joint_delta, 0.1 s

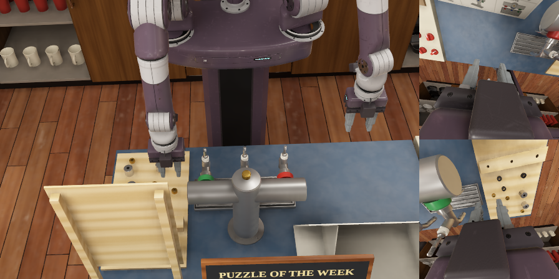R joints 2 37 32 100 0 12 -3, 402 -199 203, -1 0 -100, 1 -100 0, 33. L joints 23 15 29 112 -1 24 -24, 353 315 317, -1 0 -100, -1 -100 0, 44. Torso joints 840. Base. Camera 1235 -33 1326, -64 -4 -76, 0 100 -5

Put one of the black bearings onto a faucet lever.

R529588515436481457491500 L500501500499499501501500 B500500500
